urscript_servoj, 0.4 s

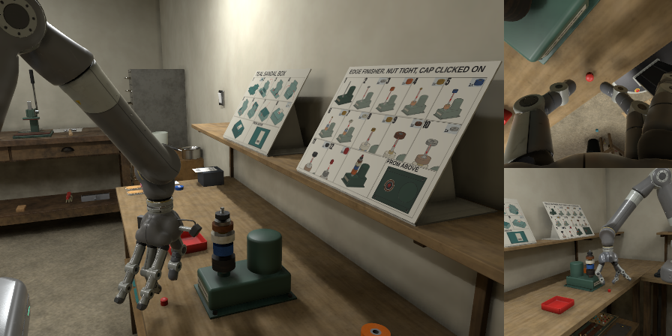R joints -36 18 -8 124 -7 45 152, 441 207 69, 1 0 -100, -76 -65 -1, 40, tips 0 -33 176, 30 120 161, 0 31 178, -30 120 161. Torso joints 706. Camera 264 -660 543, 42 88 -23, 90 -43 0
servoj([-0.6295, 0.3141, -0.1478, 2.1571, -0.1269, 0.7770, 2.6577])
rq_move(187)
set_thumb([0.000, -0.033, 0.176])
set_index([0.030, 0.120, 0.161])
set_middle([0.000, 0.031, 0.178])
set_ring([-0.030, 0.120, 0.161])
set_torso([0.706])

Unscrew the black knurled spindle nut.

servoj([-0.6566, 0.2593, -0.2020, 1.9435, -0.2349, 1.1026, 2.7311])
rq_move(182)
set_thumb([0.000, -0.034, 0.176])
set_index([0.030, 0.125, 0.157])
set_middle([0.000, 0.032, 0.178])
set_ring([-0.030, 0.124, 0.157])
